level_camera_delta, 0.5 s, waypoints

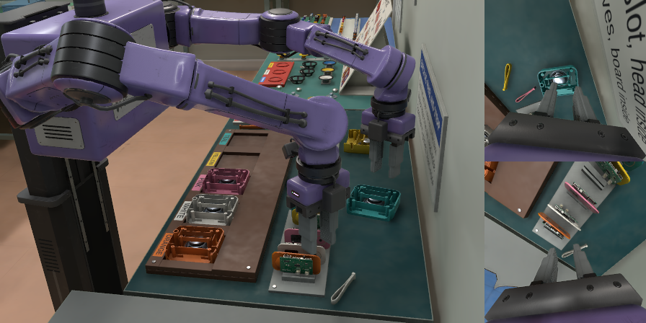R 94 526 753, 0 100 0, 81 0 58, 32. L 262 525 996, 0 100 0, 70 0 -71, 32. Base. Camera 618, -3 44 90, 100 6 0

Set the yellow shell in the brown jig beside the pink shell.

R503500503500500500500 L502501504500500500500 B516502636
